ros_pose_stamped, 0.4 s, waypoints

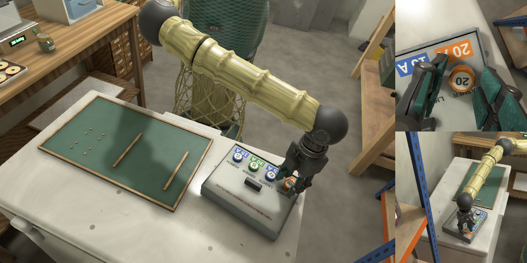R 754 352 81, -1 0 -100, 82 57 -1, 43. Base. Camera 1206 153 694, -67 -12 -73, -24 97 7
pose: {position: {x: 0.7541, y: 0.3520, z: 0.0812}, orientation: {x: -0.462, y: -0.887, z: 0.000, w: 0.005}}
gripper: {position: 0.0428}
base: {forward: 0.0000, left: 0.0000, turn_left: 0.000}

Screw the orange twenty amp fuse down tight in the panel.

pose: {position: {x: 0.7542, y: 0.3525, z: 0.0811}, orientation: {x: -0.069, y: -0.998, z: 0.000, w: 0.003}}
